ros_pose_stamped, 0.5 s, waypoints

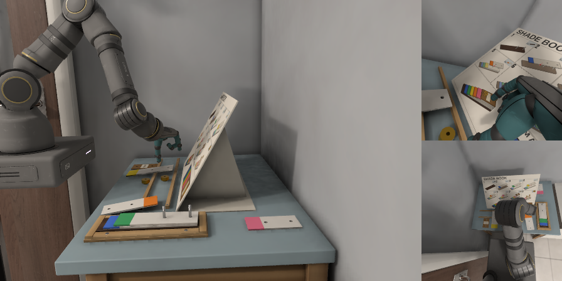R 430 80 876, 1 42 -91, 75 60 29, 44, tips 13 1 105, 13 77 105, 5 36 63. Base. Camera 531 -842 1101, 3 98 -20, 100 -3 -3
pose: {position: {x: 0.4303, y: 0.0804, z: 0.8765}, orientation: {x: -0.403, y: -0.890, z: -0.198, w: 0.081}}
gripper: {position: 0.0436}
thumb: {thumb_x: 0.0127, thumb_y: 0.0007, thumb_z: 0.1046}
index: {index_x: 0.0127, index_y: 0.0774, index_z: 0.1053}
middle: {middle_x: 0.0053, middle_y: 0.0365, middle_z: 0.0628}
base: {forward: 0.0000, left: 0.0000, turn_left: 0.000}

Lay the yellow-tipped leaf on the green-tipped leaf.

pose: {position: {x: 0.4424, y: 0.1819, z: 0.8775}, orientation: {x: -0.631, y: -0.716, z: -0.282, w: 0.102}}
gripper: {position: 0.0438}
thumb: {thumb_x: 0.0126, thumb_y: 0.0008, thumb_z: 0.1046}
index: {index_x: 0.0127, index_y: 0.0775, index_z: 0.1053}
middle: {middle_x: 0.0053, middle_y: 0.0368, middle_z: 0.0628}
